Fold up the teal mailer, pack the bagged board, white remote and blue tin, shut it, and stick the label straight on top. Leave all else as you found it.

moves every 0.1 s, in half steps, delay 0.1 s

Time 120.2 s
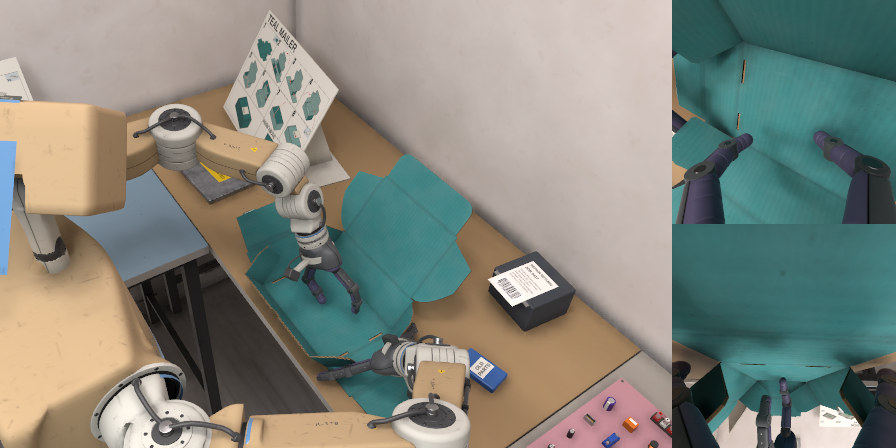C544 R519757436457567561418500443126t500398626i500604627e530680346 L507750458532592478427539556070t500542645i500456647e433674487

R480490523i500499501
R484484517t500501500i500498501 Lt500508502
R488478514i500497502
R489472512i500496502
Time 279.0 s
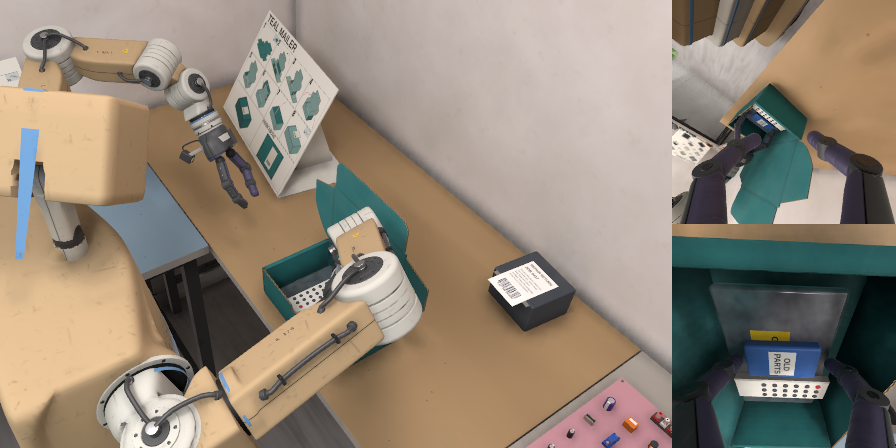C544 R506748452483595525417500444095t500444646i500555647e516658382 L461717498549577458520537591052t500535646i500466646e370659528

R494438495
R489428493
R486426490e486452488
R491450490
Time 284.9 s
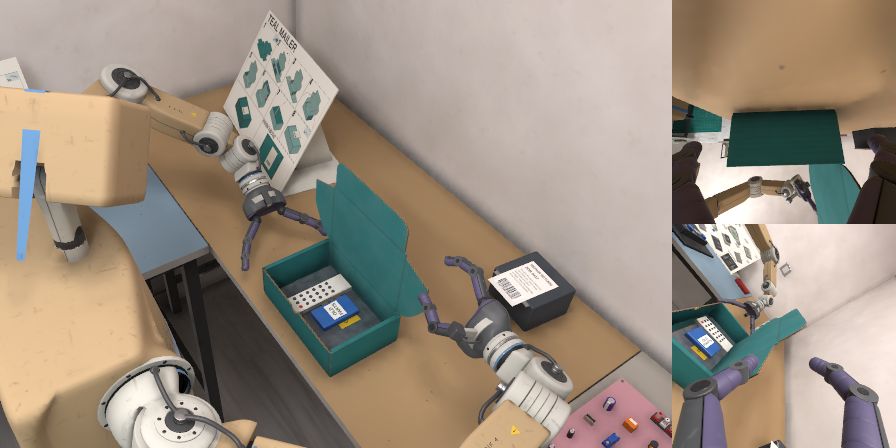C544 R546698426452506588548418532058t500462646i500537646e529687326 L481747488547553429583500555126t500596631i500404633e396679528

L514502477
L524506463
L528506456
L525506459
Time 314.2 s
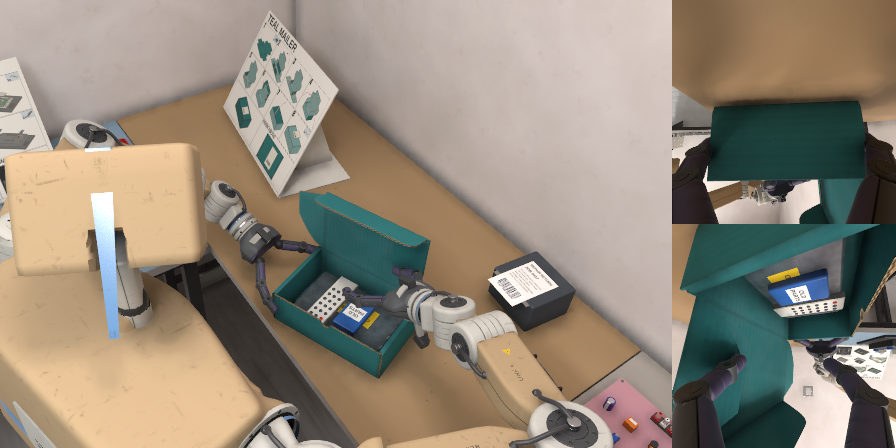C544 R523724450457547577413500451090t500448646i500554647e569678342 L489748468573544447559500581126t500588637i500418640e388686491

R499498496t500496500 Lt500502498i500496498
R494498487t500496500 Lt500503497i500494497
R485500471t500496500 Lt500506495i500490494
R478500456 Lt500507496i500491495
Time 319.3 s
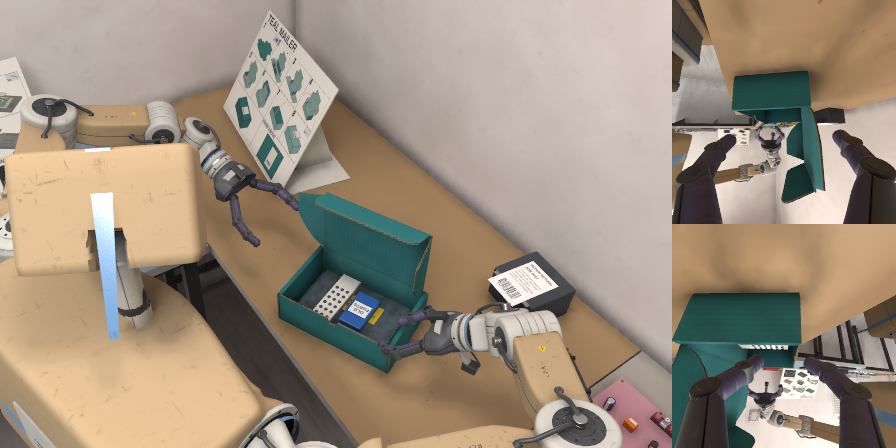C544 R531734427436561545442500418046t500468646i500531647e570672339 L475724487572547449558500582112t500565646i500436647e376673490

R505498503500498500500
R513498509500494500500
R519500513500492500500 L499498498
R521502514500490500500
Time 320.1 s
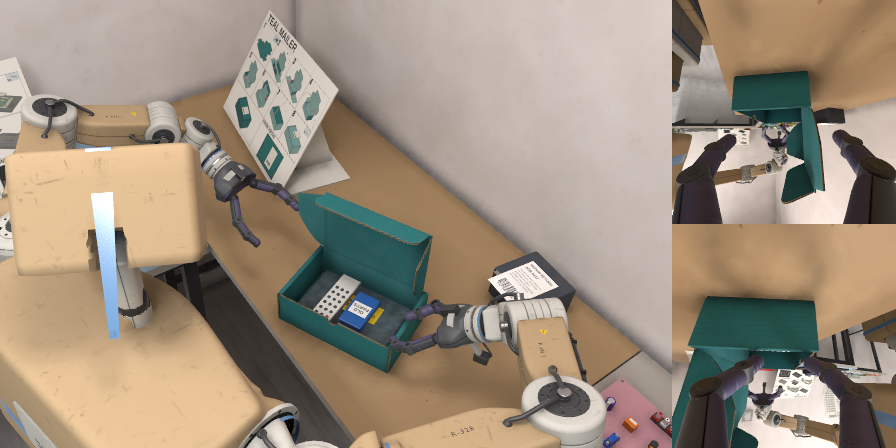C544 R536736431432561541449500414046t500468646i500531647e568672347 L475725487572547449558500582112t500565646i500436647e376673490

R499510496 L510496491500496500500
R499510496 L520498483500494500500e511496501
L534498473500492500500e516498504
R499510496 L539498469500490500500
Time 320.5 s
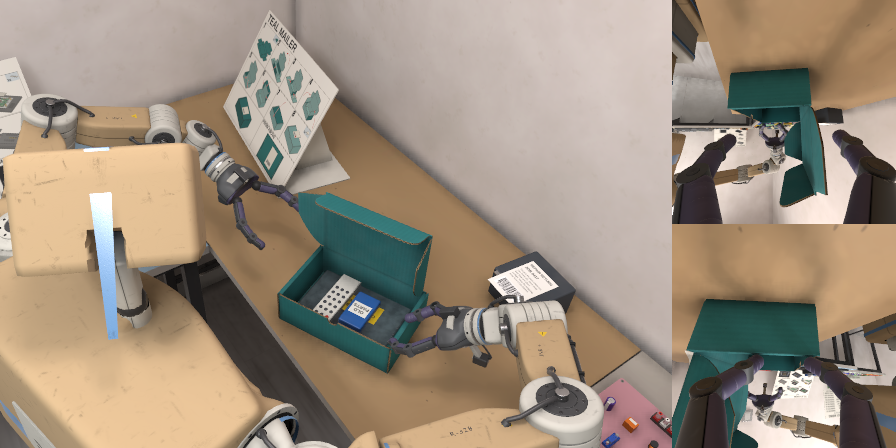C544 R536736431432561541449500414046t500468646i500531646e568673347 L479724484574547452554500584112t500565646i500436647e377672490

L524498470
L504498472
R499510496 L485498465
L476500457
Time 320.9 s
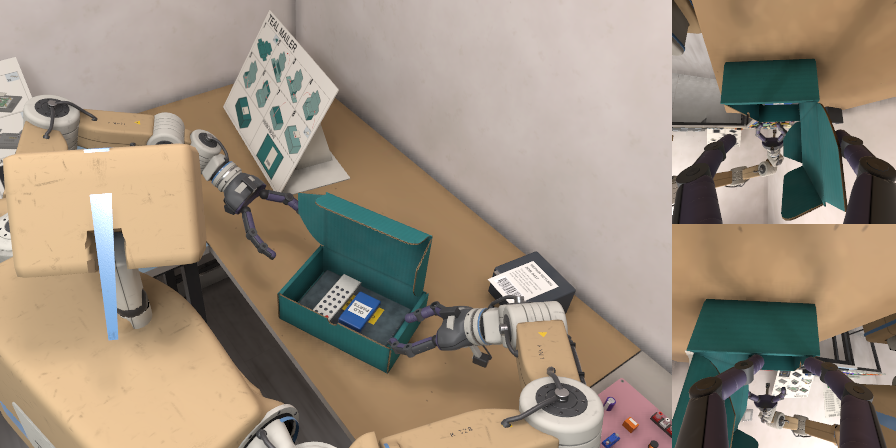C544 R536736431432561541449500414046t500469646i500531646e568673347 L482725479576547454552500586112t500565646i500436647e377673490

L478502455
Rt500499500i500500501 L484504455
L492504459t500496501
L501504462500500500500
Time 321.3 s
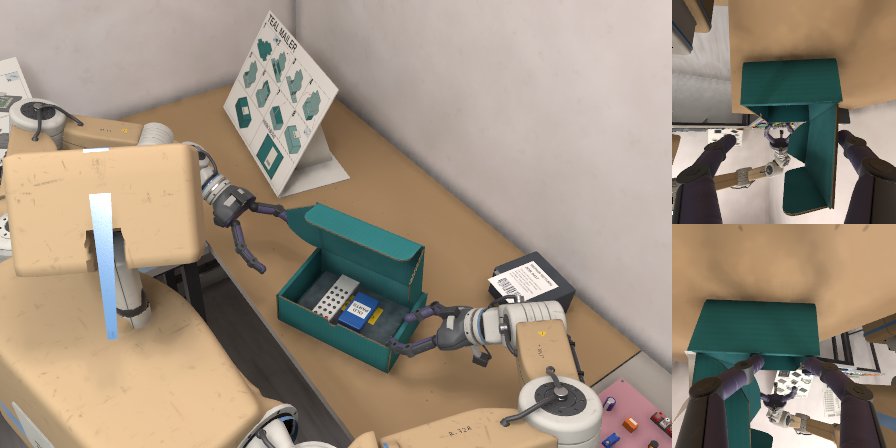C544 R536736431432561541449500414046t500468646i500531646e568673347 L478726470576547455551500586116t500569645i500436647e371674488

L509502462500498500500t500494501
L516500462501496502500t500493501
Ri500501501 L522496464501492502500
L531494470500490500500t500494502
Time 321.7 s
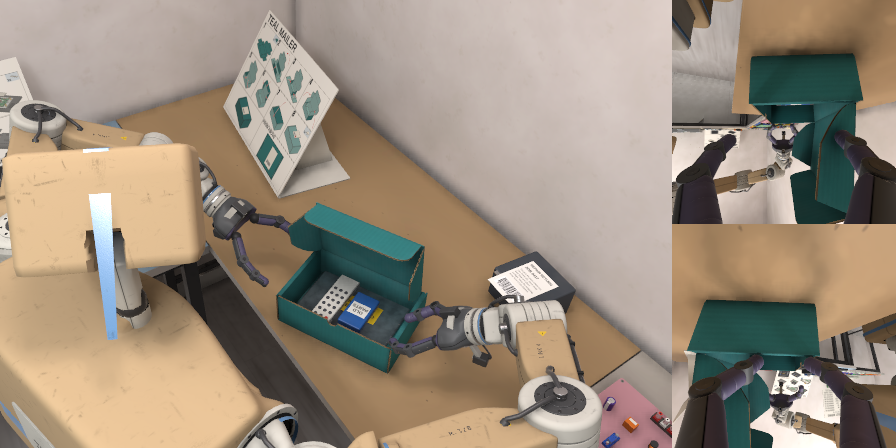C544 R536736431432561541449500414046t500468646i500531646e568673347 L480727464577547457548500588114t500566645i500436647e371675489

L539492471500484500500t500494502
L544488474500482500500
Rt500499501 L545488478500480500500
L543488485501482498500e544494507
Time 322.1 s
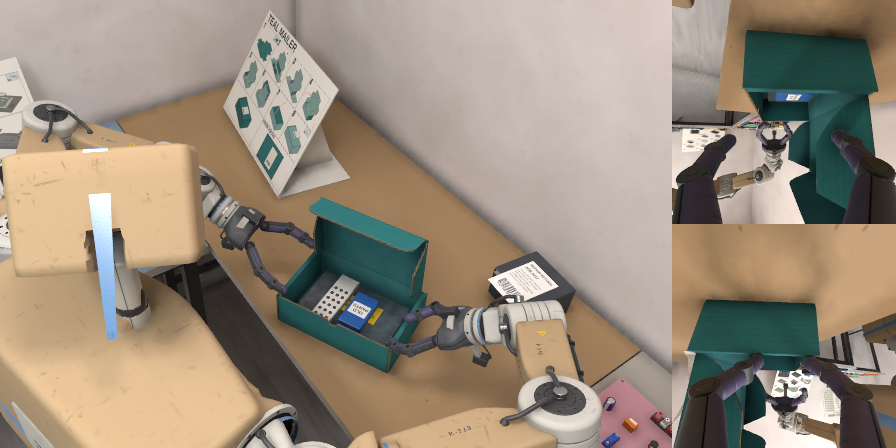C544 R536736431432561541449500414046t500468646i500531646e568673347 L488725460582547467537501593110t500563647i500436647e376676490

Re499500504 L543490491501484498500t500498500e544494506
L541492498500484500500
Ri500501501 L540494500500484500500t500501500
L537496503502484499500t500502500
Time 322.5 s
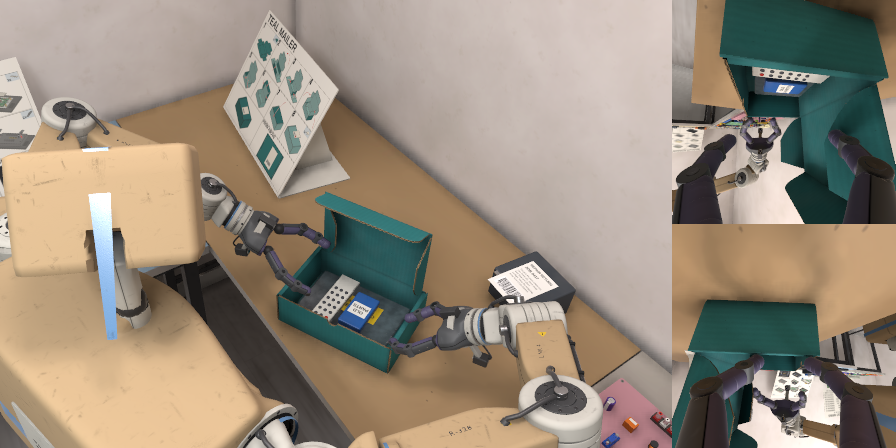C544 R536736431432561541449500414046t500469646i500531646e568672347 L497724459585547478525501597107t500560647i500436647e384675491

L535496506502486499500t500503499
L535498510500486500500t500503499
L533500513500486500500t500504499
L529500514500486500500
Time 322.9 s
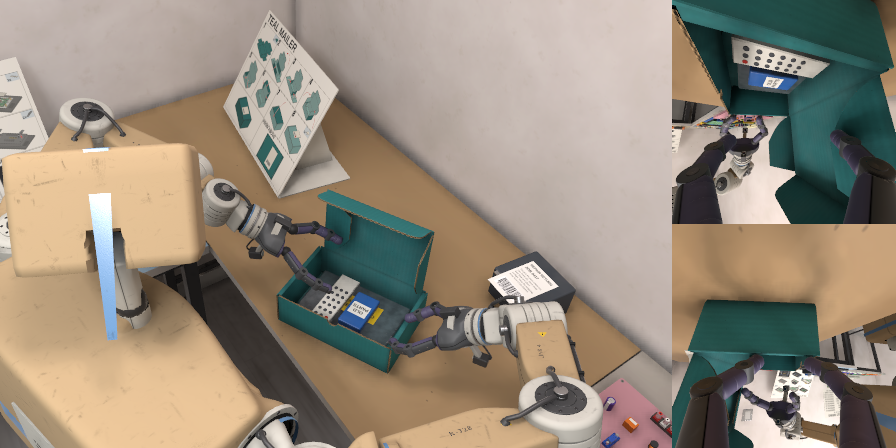C544 R536736431432560541449500414046t500469646i500531647e568672347 L505724462587547488513500599110t500563646i500436647e394675491

Ri500501501 L519498509t500503500
L509498503502496499500t500503500
hold
Rt500498500 L497498497t500503499
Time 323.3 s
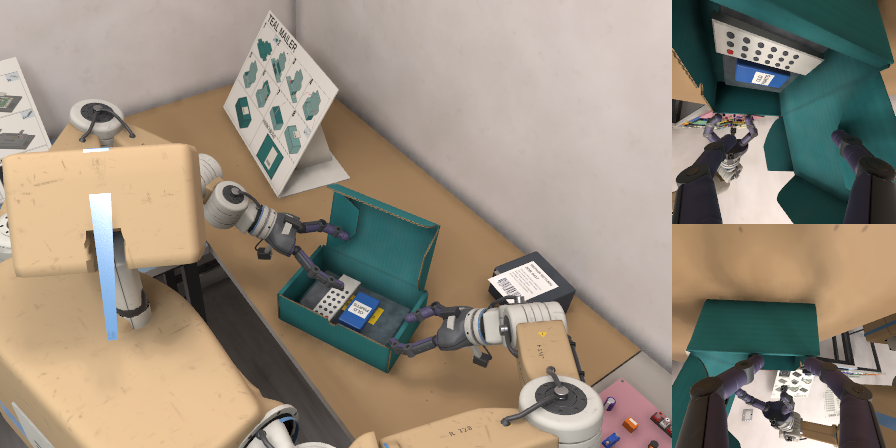C544 R536736431432560541449500414046t500469646i500531647e568672347 L507724463588547492509500600111t500564647i500436647e396676491

L490498488t500503499
L483500478
L476500468t500503499
Ri500502501 L470500463
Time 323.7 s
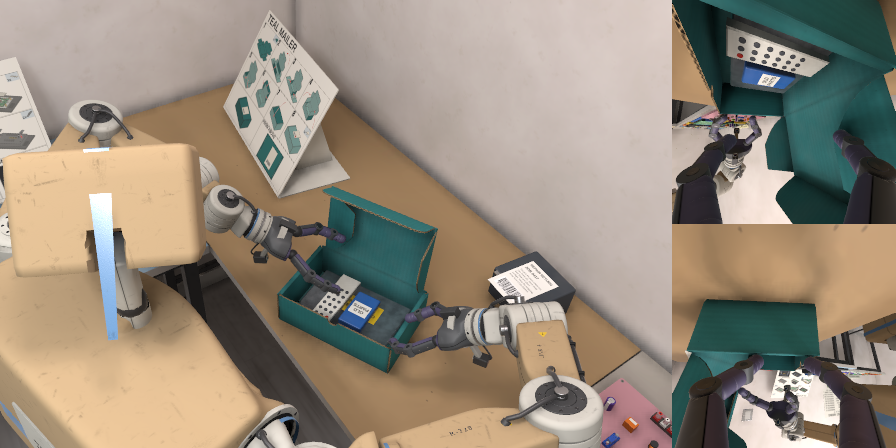C544 R536736431432560541449500414046t500468646i500531647e568672347 L505724460588547493509500600113t500566646i500436647e395676491

L467500460e490500501
L465498461t500499500
L462498464
L457504469t500492501i500506500
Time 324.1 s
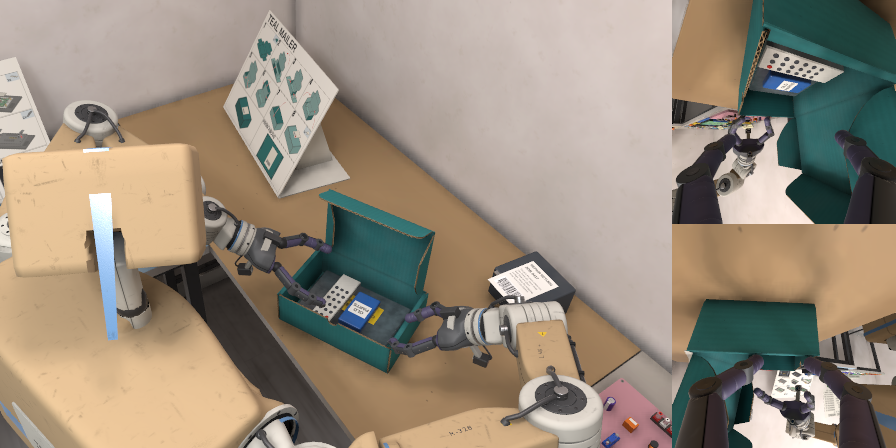C544 R536736431432560541449500414046t500468646i500531647e568672347 L498725452588547493508500600114t500567645i500436647e393676491

L452506481t500487501i500512500
Rt500499500 L450504494i500512500
L449496511t500493500i500505500
L452486527t500496500i500505500
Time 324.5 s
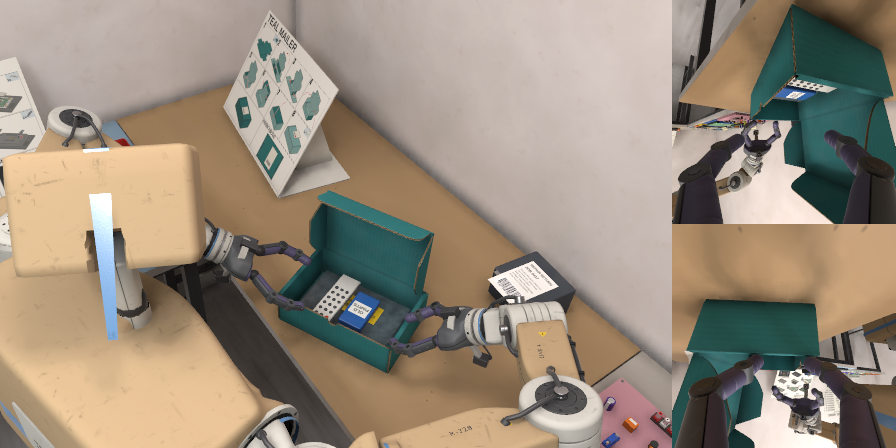C544 R536736431432560541449500414046t500468646i500531647e568672347 L488726450588547493509500600090t500554646i500447647e385679491

Ri500503501 L456476534t500496500
L463470536498500501500t500499501i500513500
L478468532494502500500t500499500i500502500
L497466532485504500500t500494500i500510500
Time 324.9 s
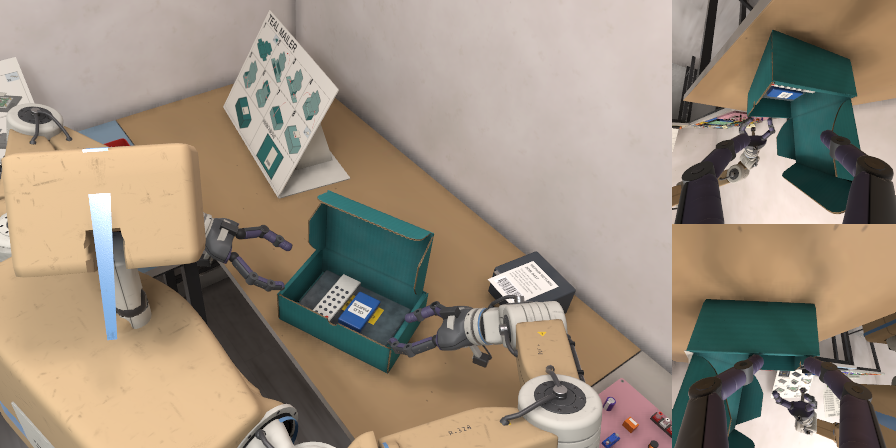C544 R536736431432560541449500414046t500468646i500531647e568672347 L479721457588547492509501600079t500551647i500455647e370676488

L516460545464508498500t500499499i500496500
Re499504502 L526452565441514497500e500486500
L533444586421518495500t500502500i500494500
L536446596413520495500
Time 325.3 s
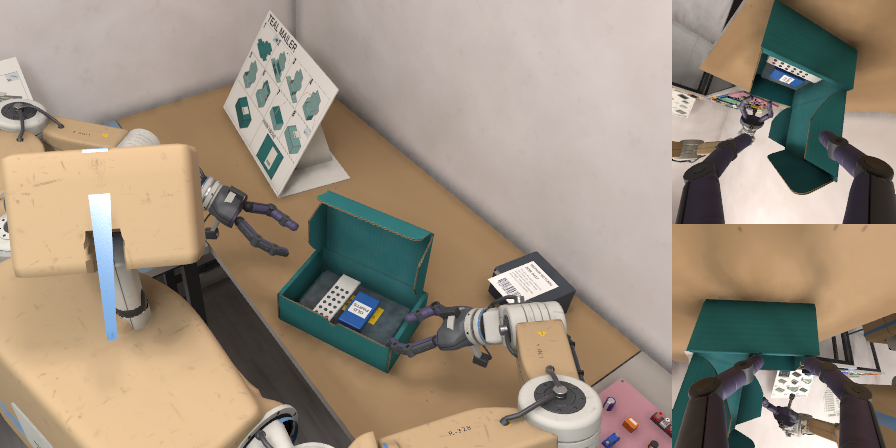C544 R536736431432561541449500414046t500468646i500531647e568672348 L483712468587540472516531594079t500549646i500453647e366673487

L537456595413522495500
L532468584423520494500
Ri500503501 L521482556446512495500
Ri500503501 L511490528468506497500
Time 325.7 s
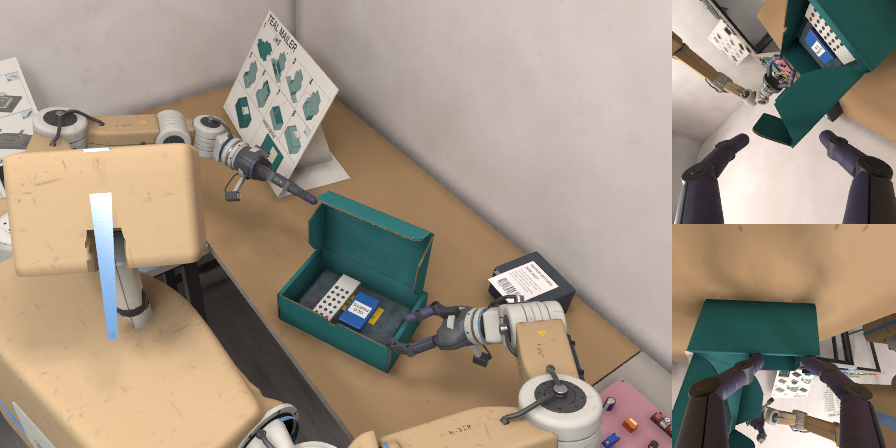C544 R536736431432560541449500414046t500469646i500531647e568672347 L490703488581511443529578556081t500549646i500451647e383682491

L506494506
hold
L501498498
Rt500499501
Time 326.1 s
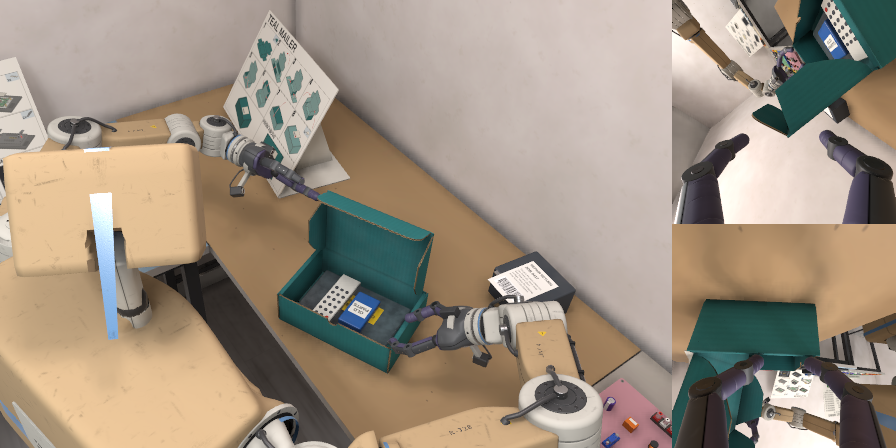C544 R536736431432561541449500414046t500468646i500531646e568672347 L491703489581507442530581550081t500549646i500451647e385684491

R499508496 L503498495
R501504498 L522498483498500501500
R503498497t500498501 L545500470496500501500
R503496497 L566500455494498502500
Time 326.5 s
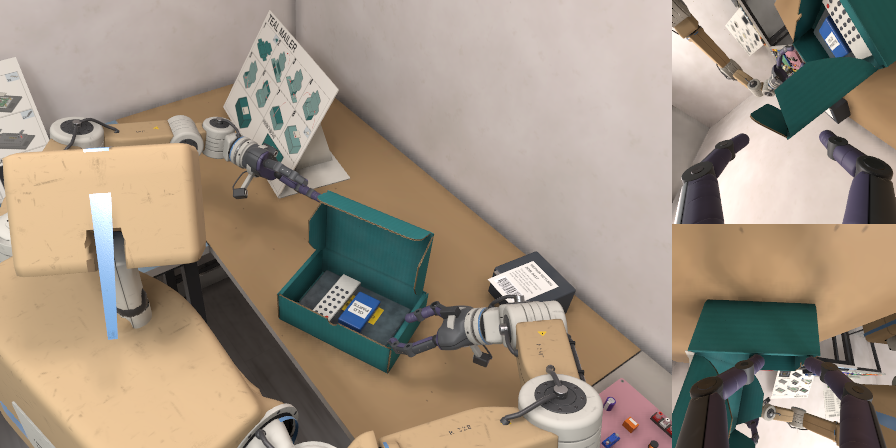C544 R536736431432561541449500414046t500469646i500532647e568672347 L494703487581506441530581550081t500549646i500451647e386684491

R503496497499498498500t500498500 L573500451494498502500
R503502495 L555498460496498501500
R501506496i500499500 L531498478
R501508496t500501499 L509500487502500499500
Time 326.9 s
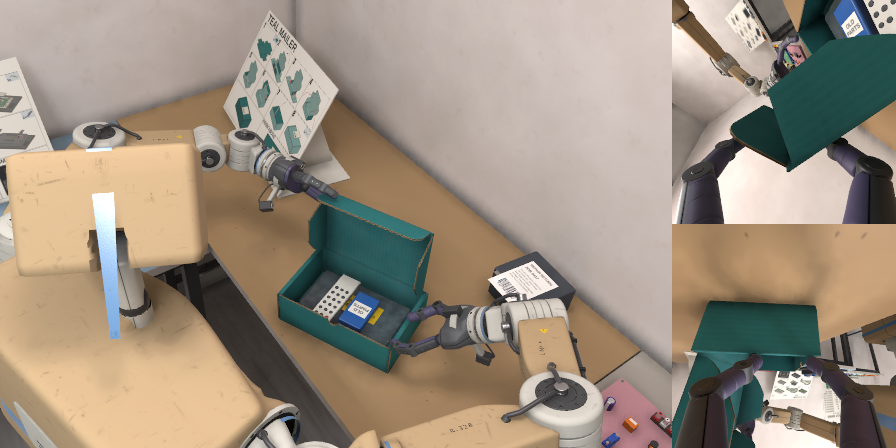C544 R537736431432561540449500414051t500467647i500534647e568672348 L506703479581505442529583547081t500549646i500451647e395687491

R501510496i500498500 L497506484507500496500
Rt500502500 L490518467522502489500
Rt500503500i500495499 L485530452535502485500
Rt500506499i500490498 L484536448542504481500e486490502
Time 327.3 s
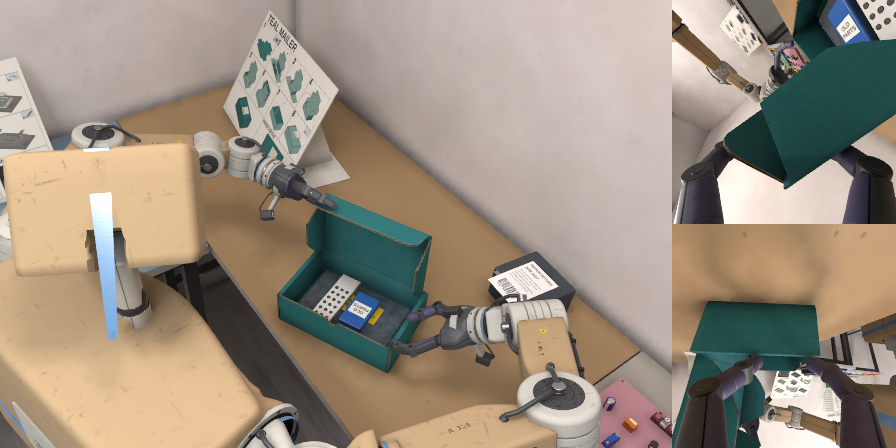C544 R537736431431561540449500414049t500468646i500533647e567672348 L505707473581508442534574558082t500549646i500450647e393687491

Rt500508498i500487497 L482540453544504478500e488492502
L482538462544504478500
Rt500504500i500491499 L481540466544502480500
R497504497500500500500t500500501i500500501 L485538471540502481500i500502500
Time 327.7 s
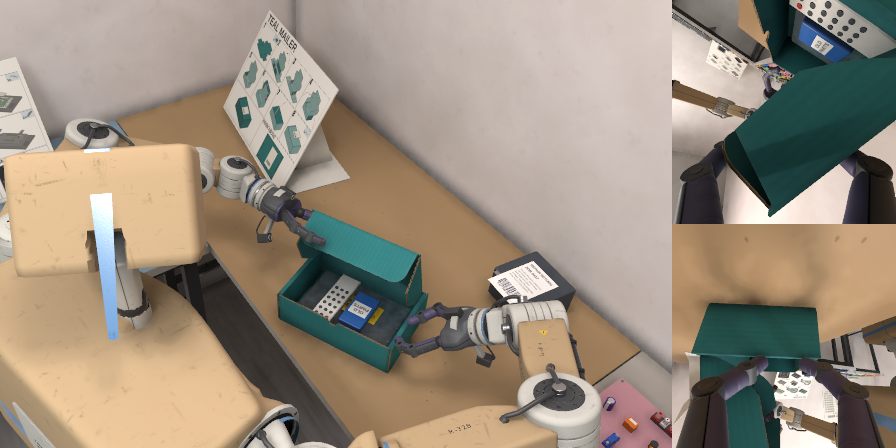C544 R538737431432561540449500414033t500474644i500523645e568672348 L502715466581512443544550574083t500550646i500450647e391685491

Rt500498501i500503501 L486536475538502482500
Rt500497501i500505501 L488536481535502483500
Ri500506501 L489536485534500481500i500503500
Rt500496501 L492534488532500482500t500500499
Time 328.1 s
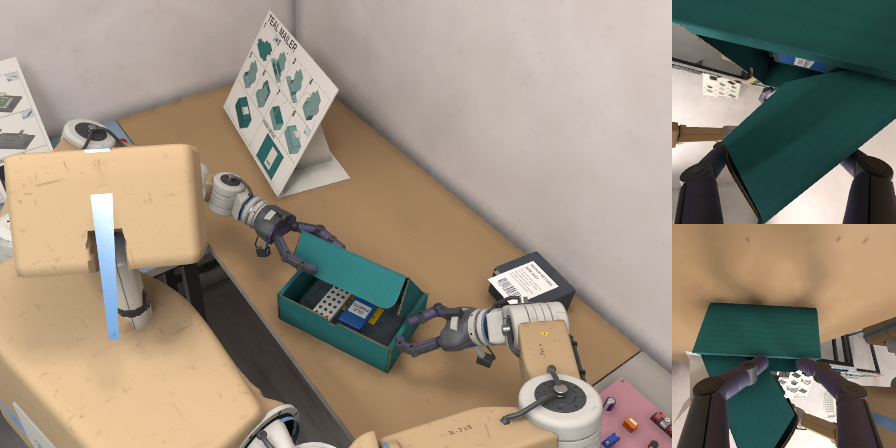C544 R538737431432561541449501414033t500474645i500523645e568672348 L500723461583516446550522584084t500550646i500449646e389686491

L493532490531500484500t500497500i500506501
Ri500505501 L493530492529500485500t500493500i500511500
Rt500496501 L493528492525500486500t500492500i500512500
Ri500505501 L496526493521500487500t500494500
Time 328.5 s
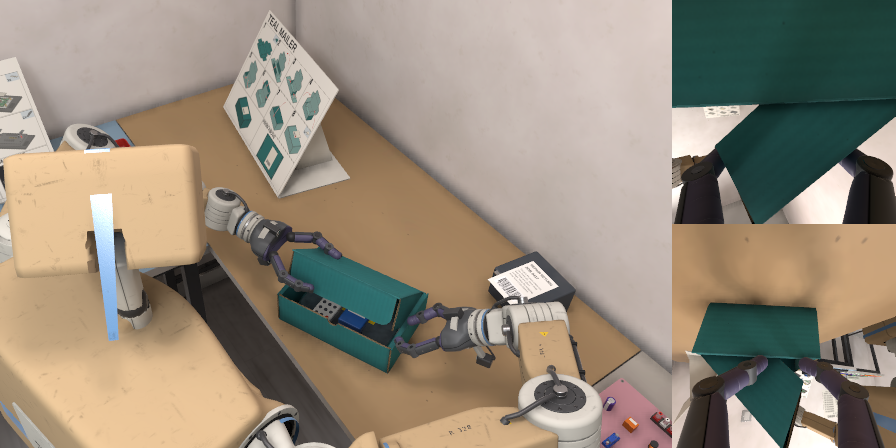C544 R538737431432561541449501414035t500473645i500525645e568672348 L499729459585517450551496586078t500548646i500452647e388688490

L495522491516498491500t500497500i500505500
L493514490504498499500t500499500i500501500
L489506485492500507500i500499500e500500500
L488502481486500510500t500499500i500499500e498496501
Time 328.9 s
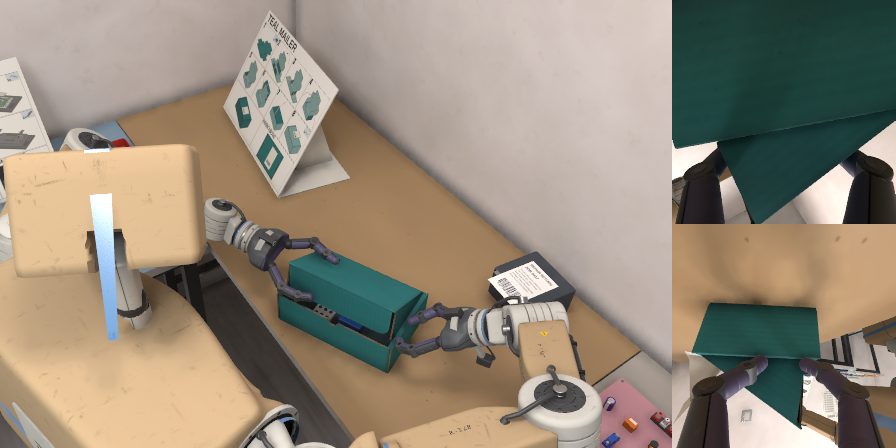C544 R538737431432561541449501414036t500473645i500526645e568672348 L498732458586516452550486585079t500549646i500454647e388690490

L484500476485500511500i500499500e496500499
L480500468482500510500t500496500e496500499
L480500462481500512500i500501500e494500500
Rt500498500i500505502 L481500458482498524500i500499500e494488502
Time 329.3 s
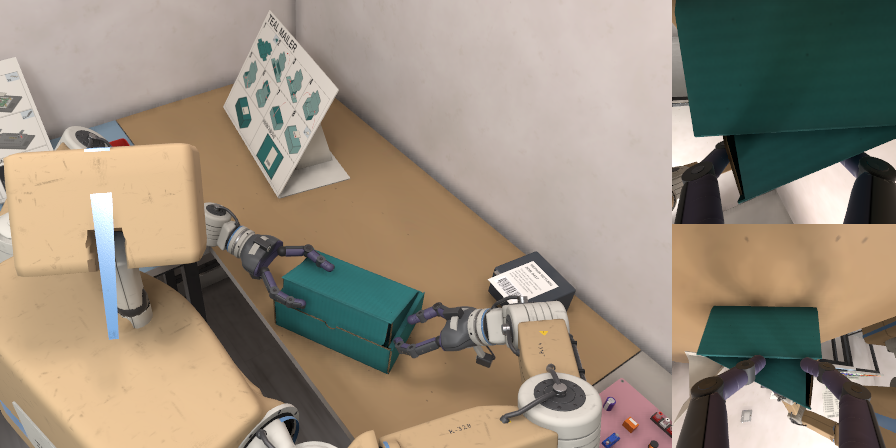C544 R538737431432561540449500414040t500470646i500527645e568672348 L494733453585517451550498586083t500552646i500452647e386690490

Ri500506502 L486496454484496538500t500496501e499472504
Ri500506502 L496490447489490560500e524440509
R499502496i500506502 L504488444497484574500t500496501e564408510
R502490493i500507502 L505494461502486560500
